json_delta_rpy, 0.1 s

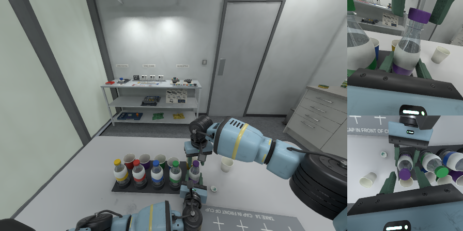R 547 13 187, -1 -1 -100, -40 92 0, 51. L 555 14 90, 98 4 -18, 4 -100 -1, 53. Base. Camera 172 23 647, 84 22 -49, 25 -97 0

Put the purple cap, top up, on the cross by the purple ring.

{"right": {"rotation": {"roll": 0.0, "pitch": 0.0, "yaw": -11.9}}, "left": {"grip": 0.43}}
